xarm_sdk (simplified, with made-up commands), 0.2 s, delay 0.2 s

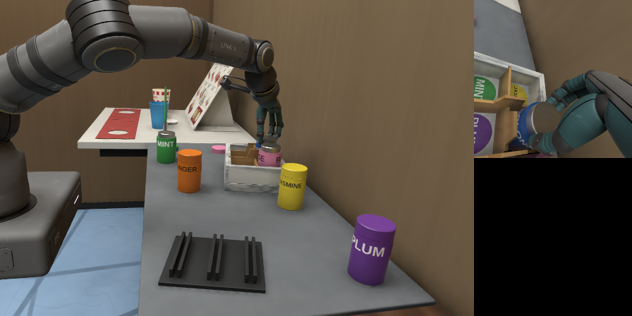R 607 166 106, 0 -1 -100, 76 66 0, 40, tips 12 11 105, 18 64 106, 3 64 105. Base. Camera 333 -606 293, 24 93 -29, 97 -23 7
arm.set_servo_cartesian([606.6, 166.2, 106.4, -179.7, 0.2, 130.9])
arm.set_gripper_position(426)
arm.move_thumb(12.5, 11.4, 104.8)
arm.move_index(18.0, 64.3, 105.7)
arm.move_middle(3.3, 64.3, 105.4)
base.move(0.0, 0.0, 0.0)

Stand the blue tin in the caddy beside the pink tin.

arm.set_servo_cartesian([606.9, 166.6, 102.6, -179.7, 0.1, 131.0])
arm.set_gripper_position(538)
arm.move_thumb(12.5, 5.5, 104.7)
arm.move_index(17.9, 71.3, 105.7)
arm.move_middle(3.3, 71.3, 105.3)
base.move(0.0, -0.2, 0.0)
